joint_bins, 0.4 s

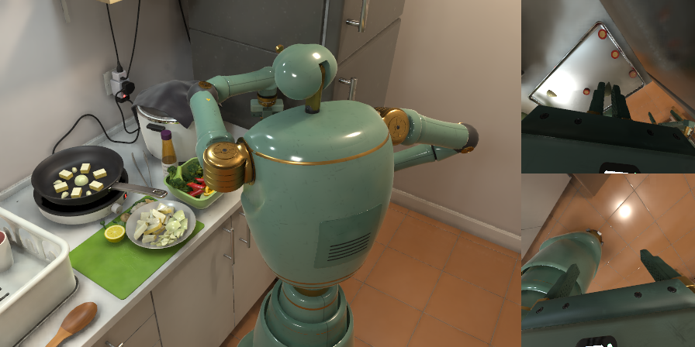R joints -17 74 -36 136 50 -77 84, 182 -321 711, 0 0 -100, 0 -100 0, 110. L joints 105 -4 -102 70 129 -97 81, 500 -72 942, 0 0 -100, -36 -93 0, 14. Torso joints 287. Base. Camera -798 551 1869, 71 -33 -61, -41 -91 1

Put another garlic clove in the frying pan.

128 128 128 128 128 128 128 255 155 179 136 190 149 114 129 25 128 128 128 128
